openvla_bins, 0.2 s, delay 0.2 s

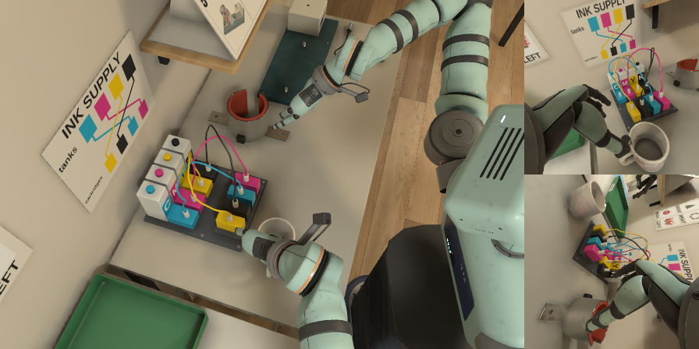R 64 -138 977, -33 15 93, -72 60 -35, 58, tips 13 -9 104, 13 88 104, 6 37 62. L 1 117 796, 10 3 99, 97 20 -11, 43, tips 13 -3 100, 12 -80 103, 5 -37 62. Base. Camera 1739, 0 -50 -87

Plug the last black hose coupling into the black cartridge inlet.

128 128 128 128 128 128 188 128 128 128 128 128 128 128 128 128 128 128 128 128 128 129 186 127 128 128 128 127 128 128 128 128 128 128 128
